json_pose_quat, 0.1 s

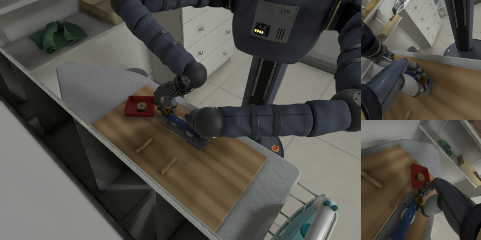R 444 -216 935, 0 0 -100, -7 -100 0, 18, tips 15 30 124, 24 63 126, 6 64 125, -10 43 56, -22 41 51. L 473 -55 935, 0 -1 -100, 76 65 0, 17, tips 15 -30 124, 24 -62 126, 6 -62 125, -10 -43 56, -22 -41 51. Base. Camera 859 129 1536, -52 -36 -78, -52 85 -5
{"right": {"position": [0.444, -0.216, 0.935], "rotation": [0.002, 0.999, -0.033, 0.001], "gripper": 0.018, "thumb": [0.015, 0.030, 0.124], "index": [0.024, 0.063, 0.126], "middle": [0.006, 0.064, 0.125], "ring": [-0.010, 0.043, 0.056], "little": [-0.022, 0.041, 0.051]}, "left": {"position": [0.473, -0.055, 0.935], "rotation": [0.001, 0.420, 0.908, -0.003], "gripper": 0.017, "thumb": [0.015, -0.030, 0.124], "index": [0.024, -0.062, 0.126], "middle": [0.006, -0.062, 0.125], "ring": [-0.010, -0.043, 0.056], "little": [-0.022, -0.041, 0.051]}, "base": [0.000, 0.000, 0.000]}

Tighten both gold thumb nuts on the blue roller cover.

{"right": {"position": [0.444, -0.217, 0.935], "rotation": [0.000, 1.000, -0.031, -0.001], "gripper": 0.003, "thumb": [0.016, 0.037, 0.123], "index": [0.023, 0.057, 0.124], "middle": [0.006, 0.061, 0.124], "little": [-0.021, 0.041, 0.050]}, "left": {"position": [0.474, -0.056, 0.934], "rotation": [0.001, 0.419, 0.908, -0.001], "gripper": 0.002, "thumb": [0.016, -0.043, 0.120], "index": [0.022, -0.054, 0.123], "middle": [0.006, -0.056, 0.122], "little": [-0.021, -0.041, 0.052]}}
